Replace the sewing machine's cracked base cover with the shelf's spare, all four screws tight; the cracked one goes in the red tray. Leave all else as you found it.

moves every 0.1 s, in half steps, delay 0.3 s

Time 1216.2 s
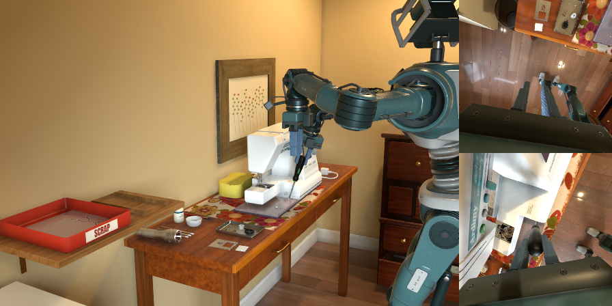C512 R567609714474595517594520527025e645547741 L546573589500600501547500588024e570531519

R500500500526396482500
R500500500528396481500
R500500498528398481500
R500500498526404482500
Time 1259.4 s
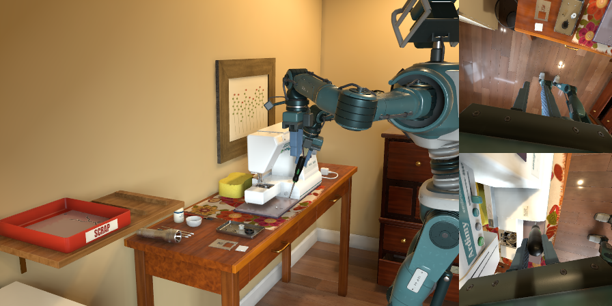C512 R567610714474595518592530473025e646553740 L546573589500600501547500588024e570531519

R500506498472602519500
R500506498472602519500
R500506498472602519500
R500504498472602519500
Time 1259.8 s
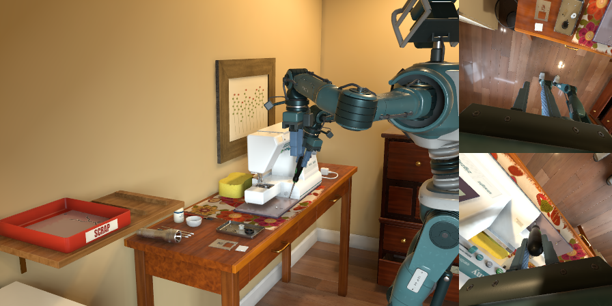C512 R567610713474595518540527413025e647558739 L546573589500600501547500588024e570531519

R498504498472604519500
R498504498472604519500
R498504500471602517500
R498504500471602517500
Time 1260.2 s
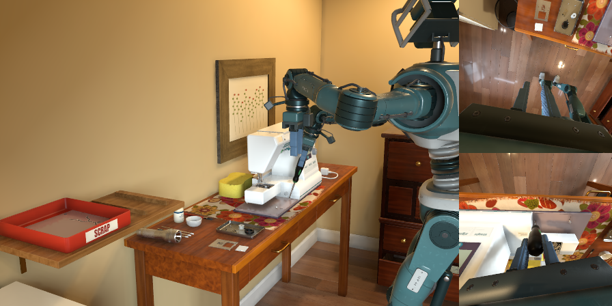C512 R567610713474595518464508407025e648565737 L546573589500600501547500588024e570531519

R498504500472602519500
R500506498474604518500
R498504500471604517500e500528478
R498504500471602517500e499514488
